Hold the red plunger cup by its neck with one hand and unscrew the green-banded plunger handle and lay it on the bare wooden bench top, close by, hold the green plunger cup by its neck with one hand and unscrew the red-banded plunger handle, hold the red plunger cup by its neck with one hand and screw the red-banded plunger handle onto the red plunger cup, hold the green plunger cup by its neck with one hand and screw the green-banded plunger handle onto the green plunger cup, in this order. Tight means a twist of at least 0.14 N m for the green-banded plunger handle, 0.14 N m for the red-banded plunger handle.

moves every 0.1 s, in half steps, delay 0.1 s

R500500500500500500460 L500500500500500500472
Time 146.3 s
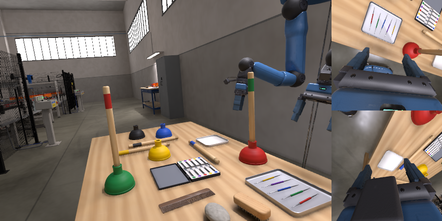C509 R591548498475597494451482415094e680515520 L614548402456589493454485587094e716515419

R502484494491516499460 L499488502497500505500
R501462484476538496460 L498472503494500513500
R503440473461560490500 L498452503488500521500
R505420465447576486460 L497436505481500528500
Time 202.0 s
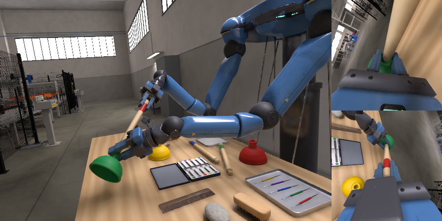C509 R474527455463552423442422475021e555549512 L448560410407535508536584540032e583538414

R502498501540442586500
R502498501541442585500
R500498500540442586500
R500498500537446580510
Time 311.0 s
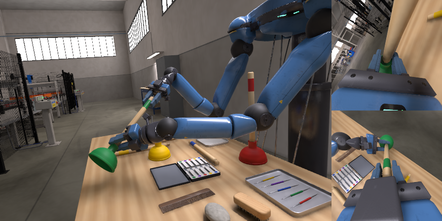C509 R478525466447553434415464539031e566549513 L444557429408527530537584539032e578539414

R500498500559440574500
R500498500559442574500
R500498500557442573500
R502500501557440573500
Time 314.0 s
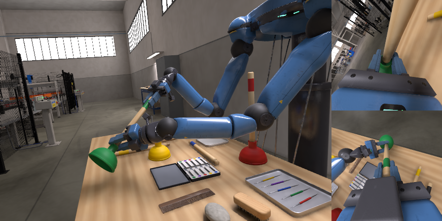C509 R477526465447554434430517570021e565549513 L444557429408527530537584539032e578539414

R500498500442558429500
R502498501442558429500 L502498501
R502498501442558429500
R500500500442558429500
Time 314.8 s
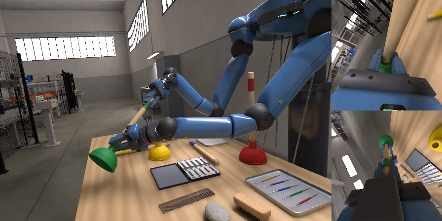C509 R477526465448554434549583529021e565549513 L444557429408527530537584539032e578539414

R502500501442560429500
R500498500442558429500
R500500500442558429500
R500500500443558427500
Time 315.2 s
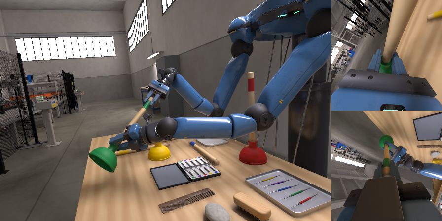C509 R477526465448553434584543468021e565549513 L444557429408527530537584538032e578539414

R500500500445556430500
R503498499461540449500
R503498499477522471500
R503500499490510488500
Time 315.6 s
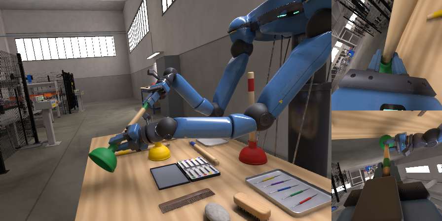C509 R477526465447553434571484431021e566549513 L444557429409527530538584538031e578539414

hold
hold
R500500500499500497500
hold
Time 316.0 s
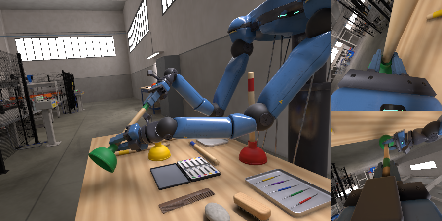C509 R477526465447553434567479429021e566550513 L444557429409527530538584538031e578539414

R502498501499500497515 L500496500503498504500
hold
hold
hold
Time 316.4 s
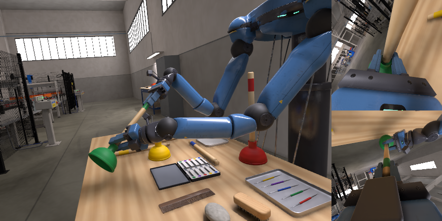C509 R477526465447553434567478429021e566549513 L444557429408527530537584538031e578539414

hold
hold
R500500500
L502498501498502499500
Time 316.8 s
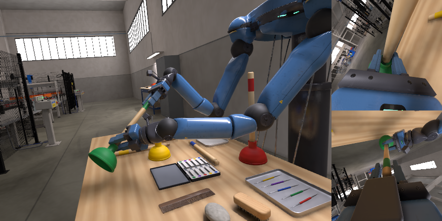C509 R477526465448553434567477429036e565549513 L444557429408526530536585539031e578539414

hold
hold
hold
R514486516501500503508
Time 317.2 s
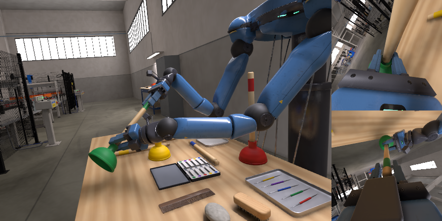C509 R477526465448553434567477429036e565549513 L444557429408527530537585538031e578539414

R530470535503498504500
R541458552504496504500
R548452560504494504500 L502500501504498497500
R545456554504494504500 L498506504521490484500
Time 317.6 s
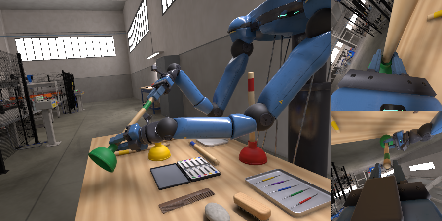C509 R485518475447553434569482430044e565549517 L444557429408527530538584539031e578539414

R533466541504496504500 L497512505541482471500
R518482522 L496518507562476461500
L496524507576472455500
R501498498 L494530508584468457500
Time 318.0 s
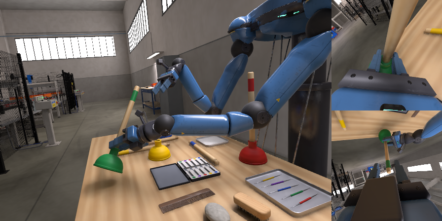C509 R490513481447554434570484431044e564549520 L444560431412538529546554571031e576537415

L494538508584468461500
L497538505556478477500
L499532502522490491525
L502518501505498498500
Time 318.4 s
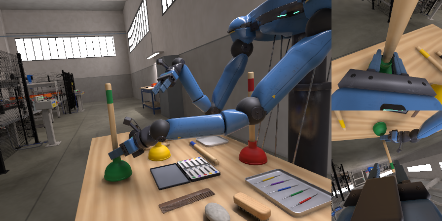C509 R490513481447554434571484431044e564549520 L442568432416543533537501593031e571533414

L502504501
hold
hold
hold
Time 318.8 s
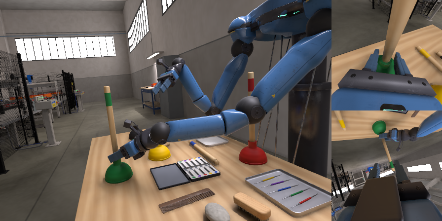C509 R490513481447554434571484431044e564549520 L442570432416542533537500593051e571533414

hold
hold
L519490494498502499514
L539478484497502501500
L562464475
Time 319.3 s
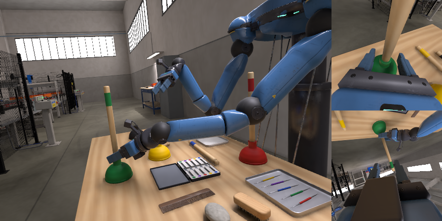C509 R490513481447554434571484431044e564549520 L444569432416543533537501593070e573534414

L578450469502500501500
L584434466
L581426467
L567436473
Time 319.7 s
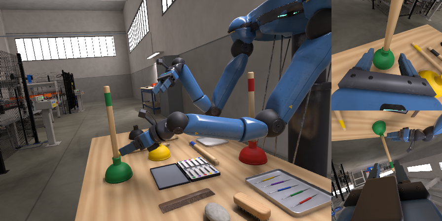C509 R490513481447554434571484431044e564549520 L460559425416542533537501593070e588546412

L547452481501500498500
L524474492
L507492499
hold
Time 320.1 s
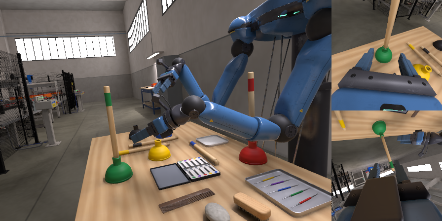C509 R490513481447554434571484431044e564549520 L471548421416543533537500593070e595550411

L498498499
hold
hold
hold
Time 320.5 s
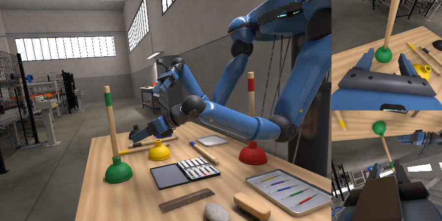C509 R490513481447554434571484431044e564549520 L471548421416543533537500593070e595550410

hold
hold
hold
hold
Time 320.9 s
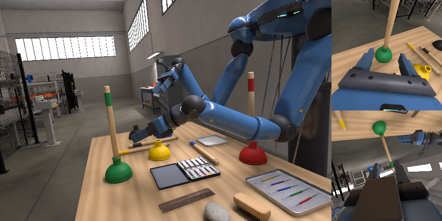C509 R490513481447554434571484431044e564549520 L471548421416543534537500593070e595550410

hold
hold
hold
hold
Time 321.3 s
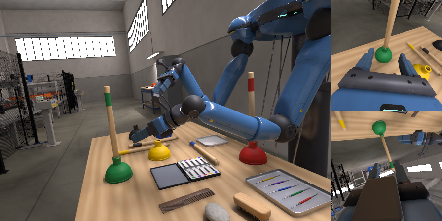C509 R490513481447554434571484431044e564549520 L471548421416543534537500593070e595550410

done
